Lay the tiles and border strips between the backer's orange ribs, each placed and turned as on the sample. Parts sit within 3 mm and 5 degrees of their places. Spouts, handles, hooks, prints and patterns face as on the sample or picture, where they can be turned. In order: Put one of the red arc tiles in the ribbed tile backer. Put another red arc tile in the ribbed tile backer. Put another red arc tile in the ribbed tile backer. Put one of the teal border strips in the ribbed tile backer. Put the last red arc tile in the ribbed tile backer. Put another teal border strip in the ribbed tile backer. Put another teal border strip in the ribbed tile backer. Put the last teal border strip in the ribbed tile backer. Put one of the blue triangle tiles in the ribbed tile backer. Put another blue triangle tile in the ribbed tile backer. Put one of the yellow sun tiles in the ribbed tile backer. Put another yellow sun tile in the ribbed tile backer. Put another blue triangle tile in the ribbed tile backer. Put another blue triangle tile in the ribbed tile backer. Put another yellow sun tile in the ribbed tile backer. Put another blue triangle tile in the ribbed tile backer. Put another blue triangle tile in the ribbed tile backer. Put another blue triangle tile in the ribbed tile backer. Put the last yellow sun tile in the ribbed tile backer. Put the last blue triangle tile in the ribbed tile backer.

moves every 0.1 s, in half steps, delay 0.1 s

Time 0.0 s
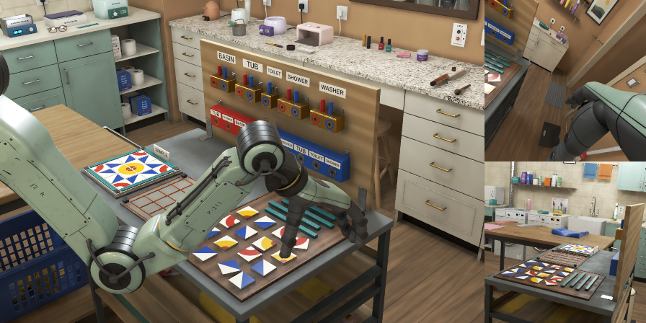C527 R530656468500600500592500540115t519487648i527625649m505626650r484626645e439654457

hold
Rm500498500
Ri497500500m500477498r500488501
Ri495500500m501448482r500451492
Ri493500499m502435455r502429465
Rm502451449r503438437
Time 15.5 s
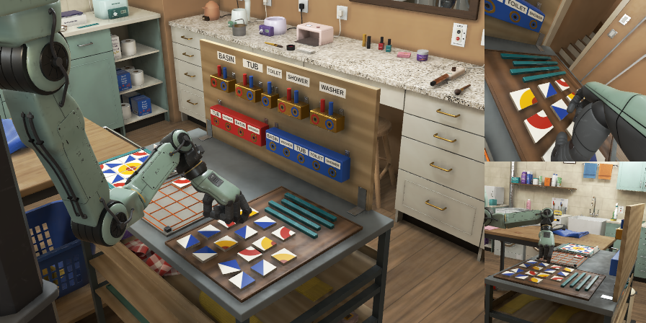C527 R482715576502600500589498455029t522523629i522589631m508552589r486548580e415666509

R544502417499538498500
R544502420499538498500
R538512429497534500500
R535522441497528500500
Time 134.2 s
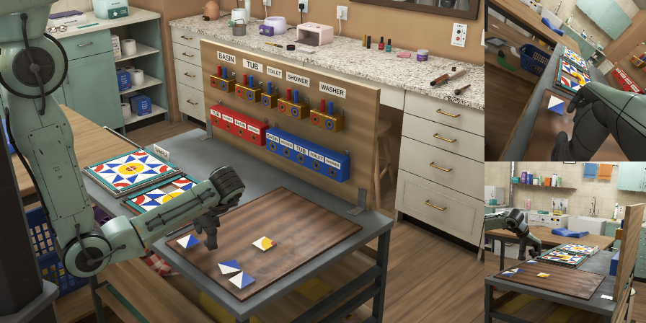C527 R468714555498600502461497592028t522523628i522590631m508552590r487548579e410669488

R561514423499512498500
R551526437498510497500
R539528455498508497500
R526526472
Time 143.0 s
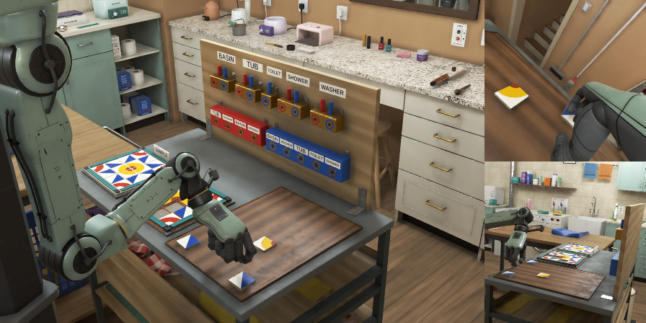C527 R486715533501600500575499434029t522523629i522589630m508552589r487549580e405669485

R526530447496522498500
R519528467498514497500
R508522484
R501518494
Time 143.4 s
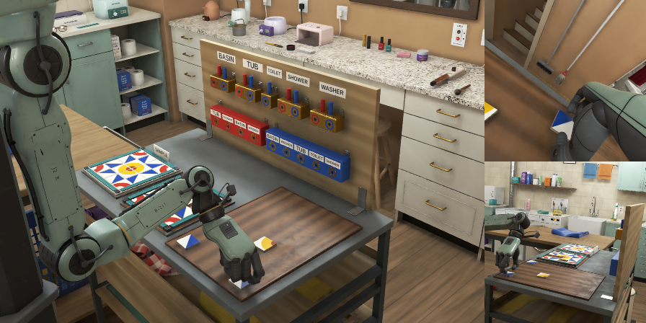C527 R491721523501600499565498424029t522523629i522589630m508552589r487549580e405669485

hold
R500504500
hold
hold
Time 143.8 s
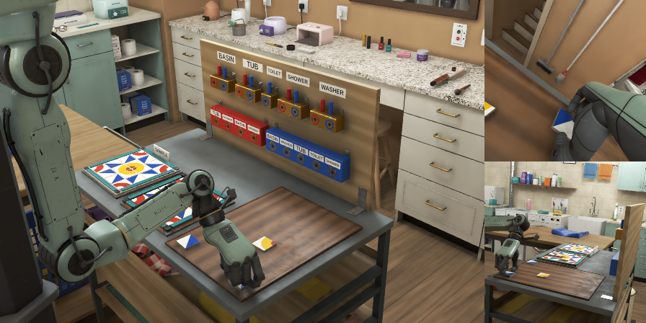C527 R491723523502600499565498424029t522523629i522589630m508552589r487549580e404669485

hold
R501500502t500503499i500497500
Rt500504499i500495500
hold
R500498500t500505500i500501500
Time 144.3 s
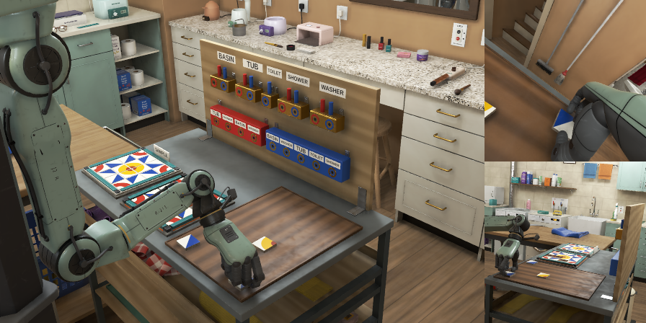C527 R491723523502600499565498424025t522525629i522586630m508552589r487549580e404669485

R500496500t500502500i500498500
R500492500t500505499i501495499m500500497r500500497
R500484500t501506498i502490497m500500496r500500496
R500478503t501507498
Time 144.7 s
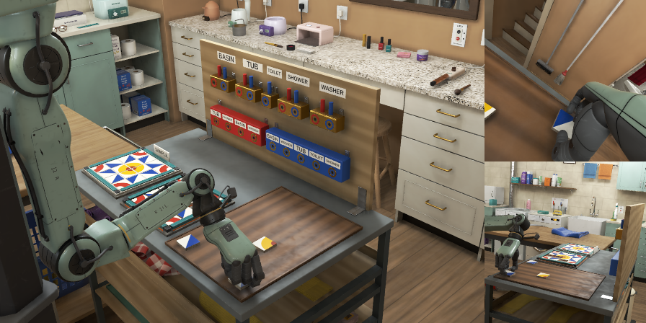C527 R491722523502600499565498424024t522526629i522587631m508552588r487549578e404669485

R496474512500494500500t500509498m500500496r500500497
R491472526498488501500t500509497i501491497m500500496r500500497
R484478543500478503500m500500496r500500497
R478484559501470502500m500500496r500500497
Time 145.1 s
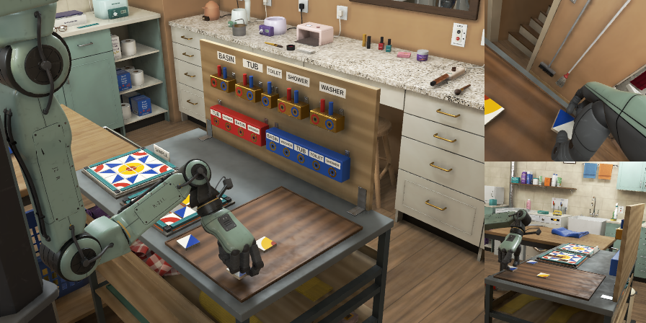C527 R490716527502600498570497429024t522526629i523586631m508552583r487549574e405669485

R474492567503466500500m500500496r500501497
R474498570503464500500
R474500570501462502500m500501497r500501497
R474500570501462502500
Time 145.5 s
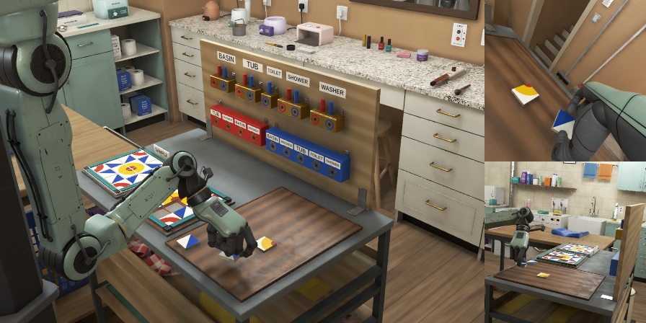C527 R484715542502600499586498449024t522526629i523586631m508552578r487550571e405669485

R474500570503462500500
R475500572503462500500m500501499r500501498
R475500572503464500500
R474500570504464502500
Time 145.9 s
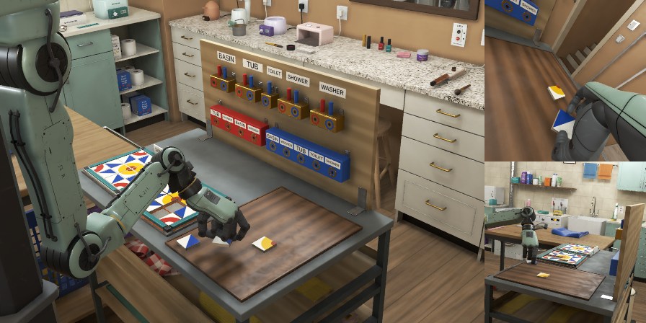C527 R478715558501600500597499476025t522526629i523586631m508554576r487550568e405669486

R472500571504462502500
R475500572503462500500
R475500572503462500500
R474500570503462500500
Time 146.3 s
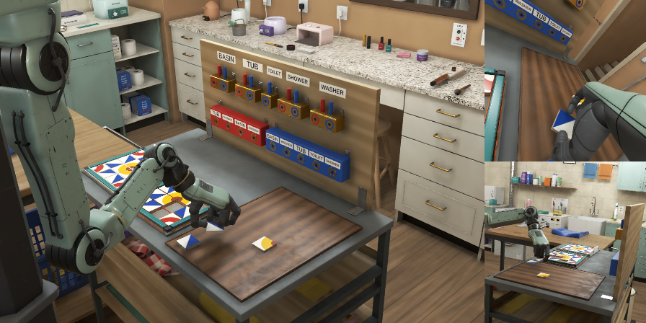C527 R472715573501600501600499504025t522526629i523586631m508554576r487551567e406669489

R475498572503464500500
R475498572504464502500
R475500572504462502500
R474500570504462499500
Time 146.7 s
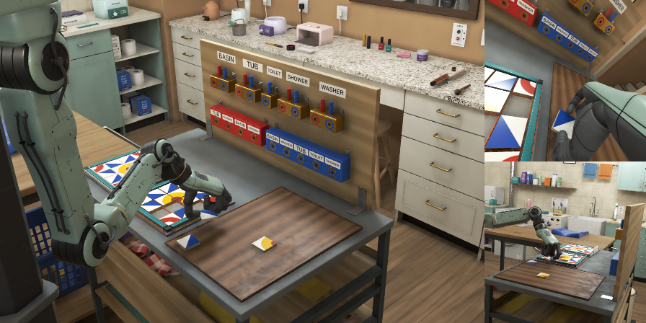C527 R467715589500600502595500532025t522526629i523586631m508554576r487551567e408669494

R474500570504464499500
R474500570503464500500
R477502565503466500500
R482506554503472500500
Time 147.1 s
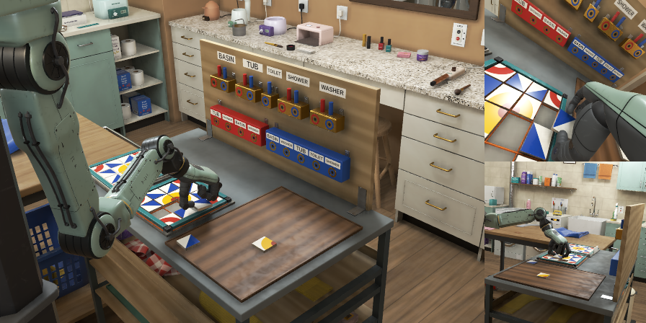C527 R461715605499600503582499557025t522526629i523586631m508554576r487551567e410668500

R488512538503480500500
R493516522503488500500
R497514510
R500510503
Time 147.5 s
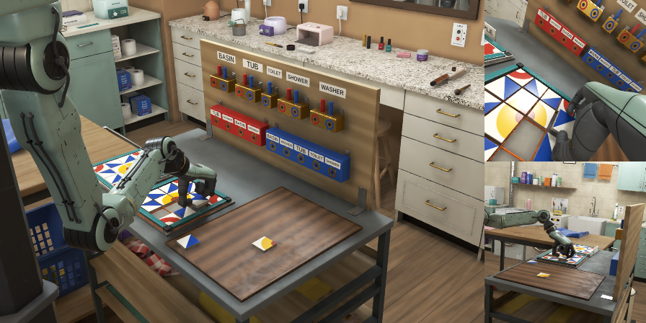C527 R458718612499600504574498567025t522526629i523586631m508554576r487551567e411667505

hold
hold
hold
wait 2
R500510500501500502500
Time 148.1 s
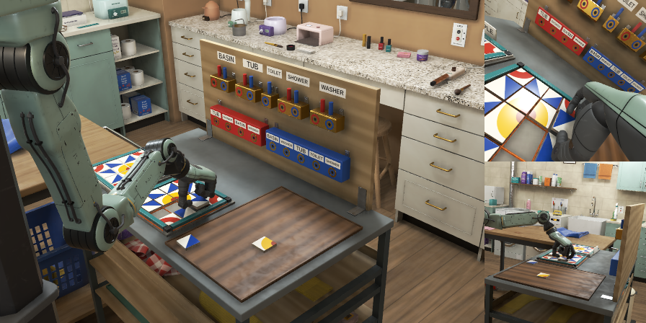C527 R458719612499600505574498567025t522526629i523586631m508554576r487551567e411667505

R500520500502500503500
R500516500
R500506500503500500500
R500502500
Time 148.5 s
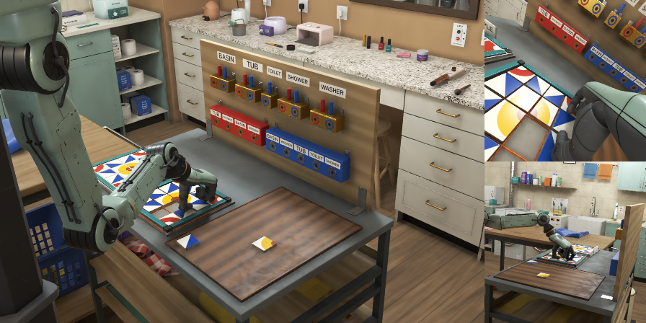C527 R458721612497600506574498567025t522526629i523586631m508554576r487551567e411667504

R500502500500500500500
hold
R500500500
Rt501507498i501493498r500501500
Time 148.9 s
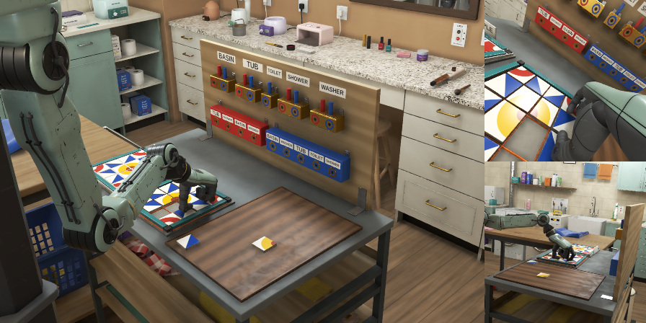C527 R458722613497600507574498567025t522526629i523586631m508554576r487551567e411667504

Rt500502499i500498499
Rt500499500i500501500r500499500
R500498500r500499500
R500496500t500498500i500501500
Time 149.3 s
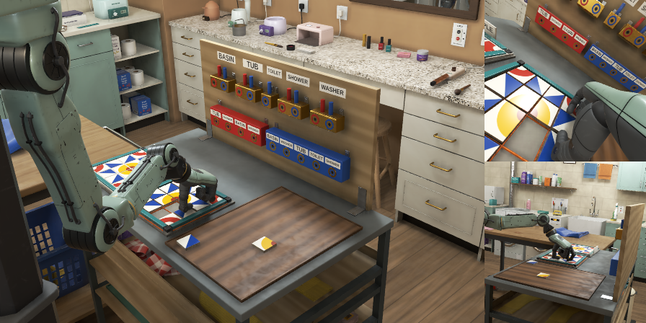C527 R458722612497600506574498567025t523526629i522587631m508554576r487551567e411667504

R500492500t500498500i500503500m500499504r500499503
R500488497m500500507r500499506
R511482488m500500507r500499506
R525478473i499500500m500500507r500499507
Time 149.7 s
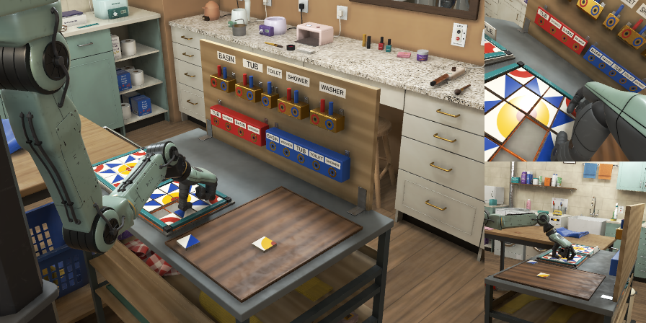C527 R458720612497600507574498567029t522523629i522589631m508553580r487550570e411667504

R544478454499500498500m500499506r500499506
R558480440m500499505r500499505
R564488431497500500500t499500500m500499503r500500503
R566496427496502498500
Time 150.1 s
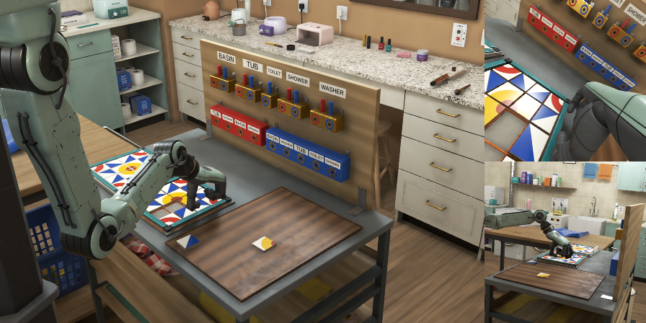C527 R467715603498600506574497567029t523523629i522589631m508553588r487548578e411668499

R569500427m500500501r500500501
R569502427496500498500
R569500427
R569500427498500497500
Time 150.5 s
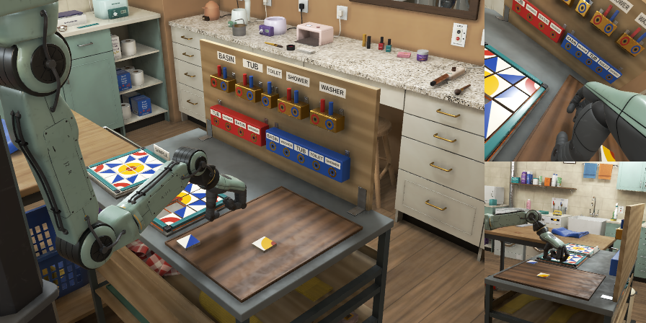C527 R482715587499600504574498567028t522523629i522589631m508552589r487548580e411669493

R569500427498502497500
R567502428498502497500
R560514436
R550526445496500498500
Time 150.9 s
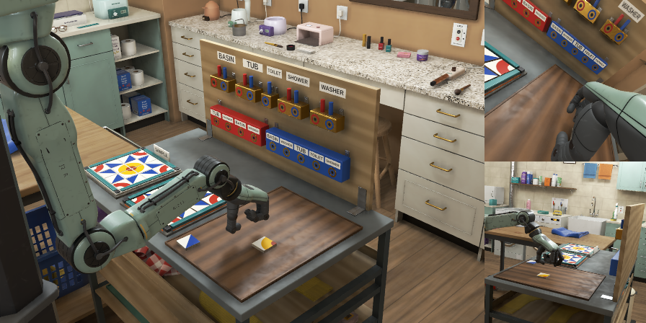C527 R497715571500600503575498567028t522523629i522589631m508552589r487548580e411669491

R537528462
R523524477
R511520488
R502518496
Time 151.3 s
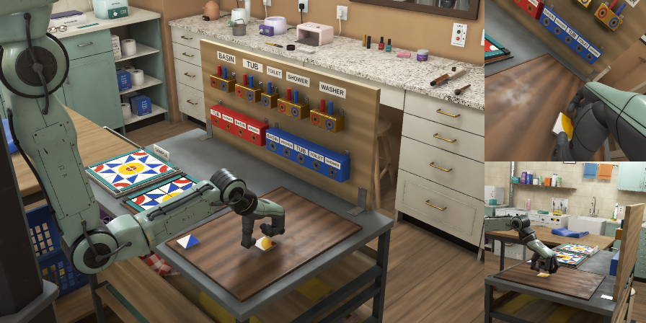C527 R505720561501600502574498567028t522523629i522589631m508552589r487548580e413669490

hold
hold
hold
R500502500
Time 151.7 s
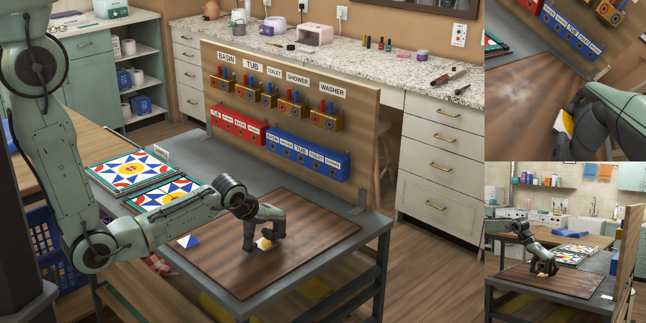C527 R506723561501600502574498567028t522523629i522589631m508552589r487548580e413669490

hold
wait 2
Rt500502500i500497500
Rt501504500i501496500
R502500499
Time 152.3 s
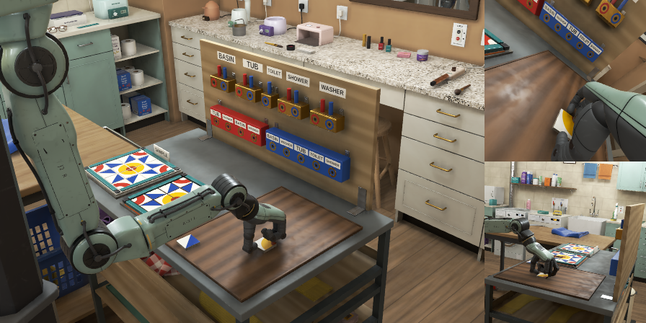C527 R506723561501600502574498567027t522524629i522588631m508552589r487548580e413669490

Rt501505500i501495500
Rt500502499i500498499
Rt500505498i501495498m500500497r500501497
R500498500t500508497i501492496m500499496r500500496
R500492500
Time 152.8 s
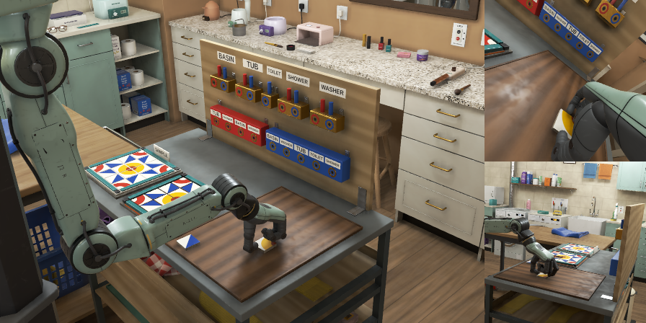C527 R506723561501600502574498567025t522525629i522586631m508552589r487548579e413669490

R500484500t500509498i501491497m500500496r500500497
R498478501m500500496r500500497
R490474507499494498500m500500496r500500497
R479472515500486500500m500500496r500500497
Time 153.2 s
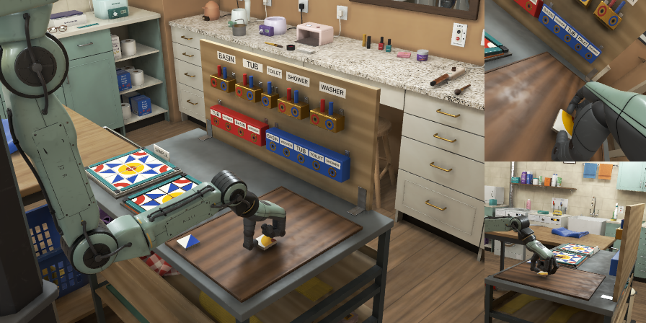C527 R506720561501600502575498567024t522526629i522586631m508552583r487549574e413669490

R467476526500478500500m500500496r500501497
R458484534498470501500
R452490539500466503500m500501497r500501497
R448496541500464503500
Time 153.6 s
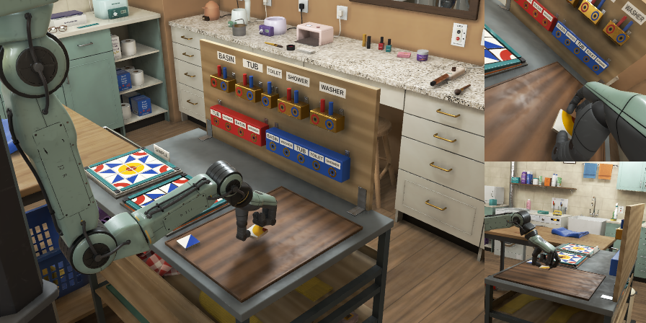C527 R499715566501600501563498578024t522526629i522586631m508552579r487549571e413669491

R447500542500464503500
R447500542501464502500m500501498r500501498
R447500542501464502500
R447500542500464503500
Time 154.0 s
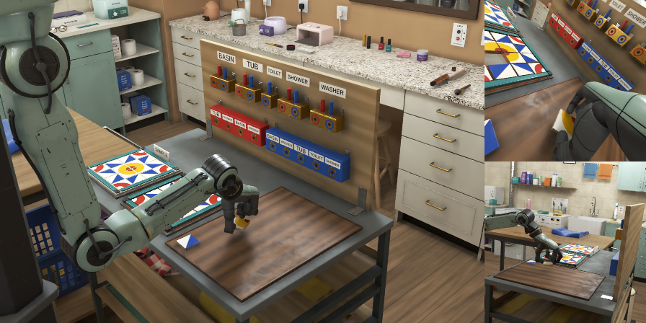C527 R487715575500600501540499592025t522526629i522586631m508553577r487550568e413669492

R447500542500464503500
R448500541501462502500
R448500541501462502500
R448498544501464504500
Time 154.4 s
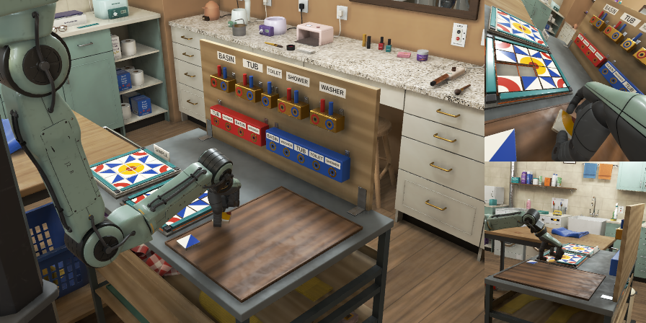C527 R476715585499600500512500599025t522526629i522586631m508554575r487551567e415668495

R447498542501464504500
R448498541500464503500
R447500542500464503500
R448500544502464503500
